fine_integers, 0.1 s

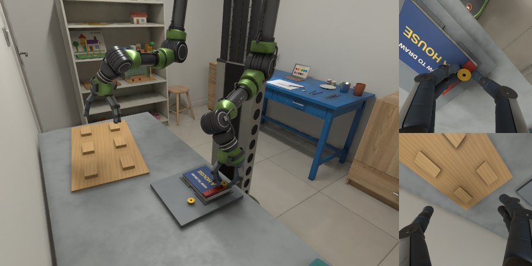R 579 -174 223, 19 5 -98, -47 88 -5, 122, tips 0 -70 146, 12 69 147, -12 69 147. L 389 311 63, 4 -9 -100, -43 90 -10, 22, tips 0 20 145, 12 -19 147, -12 -20 147. Base. Camera 957 701 611, -65 -60 -46, -69 73 2
57896,-17404,22333,-7272,28564,-13,12192,0,-7013,14554,1152,6906,14680,-1152,6873,14653,38913,31122,6326,-6928,30398,-1519,2236,0,2008,14530,1151,-1918,14674,-1151,-1958,14666,0,0,0

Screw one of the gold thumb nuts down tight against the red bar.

57865,-17407,22345,-7272,28564,-14,12178,0,-6925,14564,1152,6836,14690,-1152,6865,14661,38900,31111,6331,-6923,30403,-1519,425,0,1445,14360,1152,-1359,14507,-1152,-1422,14502,5,-6,2
